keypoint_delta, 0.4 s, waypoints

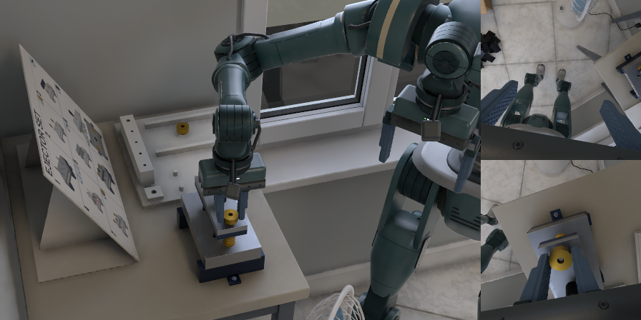R 22 1025 1048, 0 100 0, -97 0 -24, 28. L 304 782 909, 0 100 0, -85 0 53, 110. Base. Camera 1171, 3 65 76, 100 -4 0

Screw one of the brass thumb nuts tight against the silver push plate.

R499499499514500504485500496 L500501499 B500500500
